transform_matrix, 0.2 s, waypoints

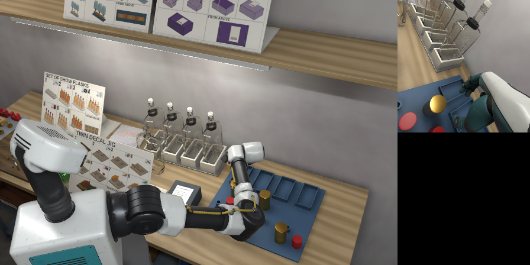R 451 -567 155, 0 0 -100, 100 -6 0, 47, tips 15 16 124, 24 78 126, 7 78 125, -10 40 66, -21 39 60. Base. Camera -634 -260 1328, 76 -10 -65, -19 -98 -8
matrix: 0.059 0.998 0.001 0.451 0.998 -0.059 -0.004 -0.567 -0.004 0.001 -1.000 0.155; gripper: 0.047; thumb: 0.015 0.016 0.124; index: 0.024 0.078 0.126; middle: 0.007 0.078 0.125; ring: -0.010 0.040 0.066; little: -0.021 0.039 0.060
base: 0.000 0.000 0.000

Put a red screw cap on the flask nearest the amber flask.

matrix: -0.017 1.000 0.000 0.397 1.000 0.017 0.000 -0.578 0.000 0.000 -1.000 0.108; thumb: 0.015 0.017 0.124; little: -0.021 0.039 0.059
base: 0.000 -0.001 0.000
